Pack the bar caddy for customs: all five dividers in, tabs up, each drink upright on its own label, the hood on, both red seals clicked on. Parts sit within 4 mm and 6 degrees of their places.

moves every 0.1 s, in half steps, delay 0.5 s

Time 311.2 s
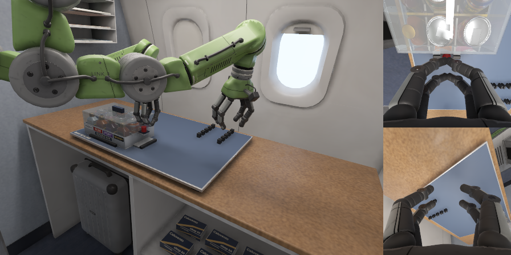C522 R533561421494599516408500462051t518467647i518534647m482534647r482466647e471521378 L461578455500600500554500584000t519504646i518494646m482496645r482506645e391535428

L481432511500496500500t500530501i500471502m500470502r500528502
L456428532499490498500t500531500i500469501m500469501r500530501
L434442549497486497500i500479499r500520500
L417466563496482495500t500507499m500491499
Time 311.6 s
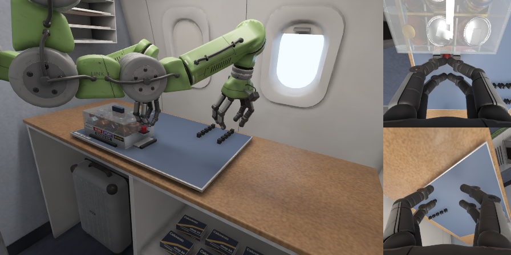C522 R533561421494599516408500462051t518467647i518534647m482534647r482466647e471521378 L461578455500600500554500584000t519506646i518493646m482494645r482508645e391535428

L411486571496480495500i500497499
L409498572497480497500t500499500r500500499
L408500571499480496500i500501500e451492505
L408500571499480496500t500499500m500501500r500499500e458498507
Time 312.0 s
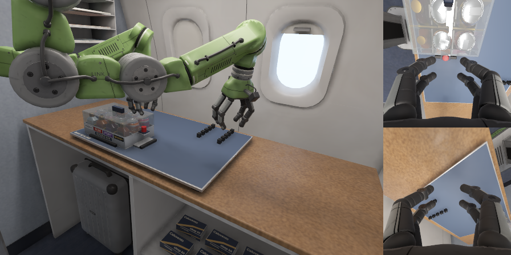C522 R533561421494598516408500462051t518467647i518534647m482534647r482466647e471521378 L455564460501600499550500587055t519536647i518465648m482466647r482535647e389528429

L406500572499478496500e467504510
L408502571499480496500e472506513
L409500569500480497500t500499500i500501499m500501500r500499500e476500515
L409500569500480497500e480500520
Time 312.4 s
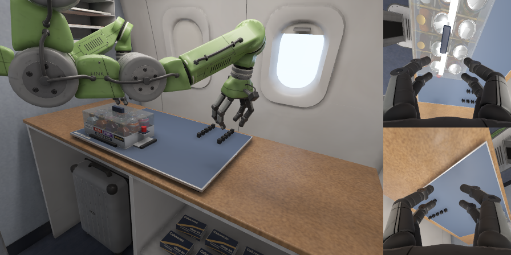C522 R533561421494599516408500462051t518467647i518534647m482534647r482466647e471521378 L436561475506600497537500593064t519540646i518460647m482461647r482539647e378526432

L408500571499480496500i500501500e481500524
L409500569500480494500e482498528
L417500566502480496500e482496528
L424500559502482496500
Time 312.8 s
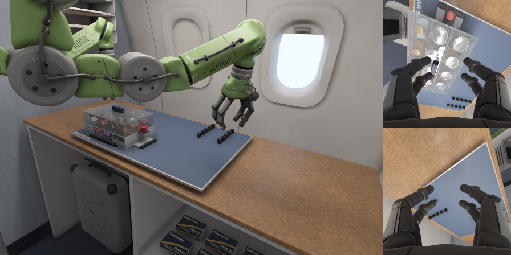C522 R533561421494599516408500462051t518467647i518534647m482534647r482466647e471521378 L417561490511599497522500598062t519539646i518461647m482461647r482539647e369527433

L436500549500486497500
L449498538502490499500
L467498523502492499500
L485500507
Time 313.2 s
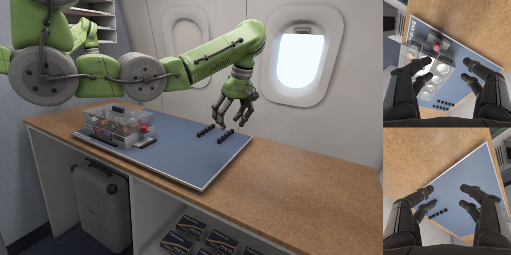C522 R533561421494599516408500462051t518467647i518534647m482534647r482466647e471521378 L398561506515599498507501600061t519538646i518462647m482462647r482538647e364526438

hold
hold
L499498498
hold
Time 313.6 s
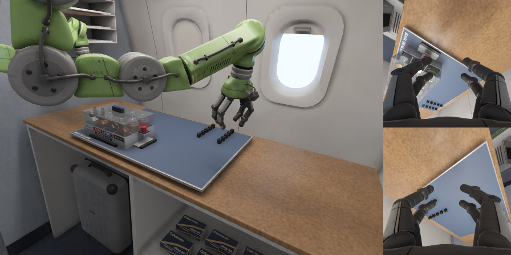C522 R533561421494599516408500462051t518467647i518534647m482534647r482466647e471521378 L385561516518598500497500600061t519538646i518462647m482462647r482538647e361525444

hold
L497498497
hold
hold
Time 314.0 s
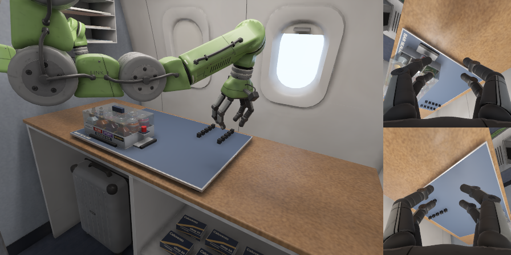C522 R533561421494599516408500462051t518467647i518534647m482534647r482466647e471521378 L385561516518598500496500600061t519538646i518462647m482462647r482538647e361526445

hold
hold
hold
hold
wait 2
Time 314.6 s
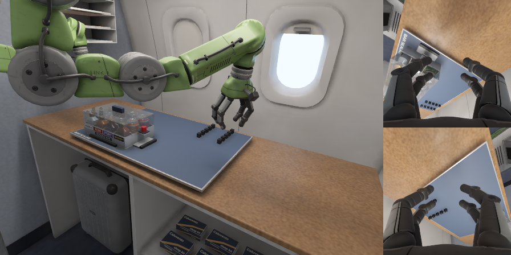C522 R533561421494599516408500462051t518467647i518534647m482534647r482466647e471521378 L384561516518598500496500600061t519538646i518462647m482462647r482538647e361526445

hold
hold
hold
hold
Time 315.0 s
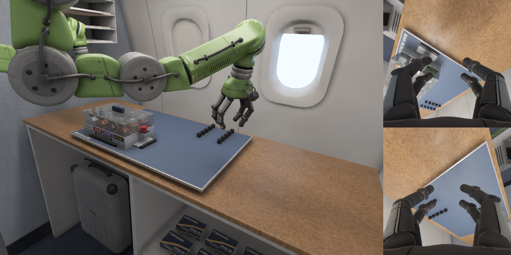C522 R533561421494599516408500462051t518467647i518534647m482534647r482466647e471521378 L385561516518598500496500600061t519538646i518462647m482462647r482538647e361526445

hold
hold
hold
hold
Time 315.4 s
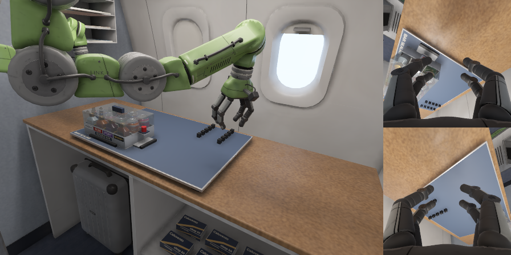C522 R533561421494599516408500462051t518467647i518534647m482534647r482466647e471521378 L385561516518598500496500600061t519538646i518462647m482462647r482538647e361526445

done
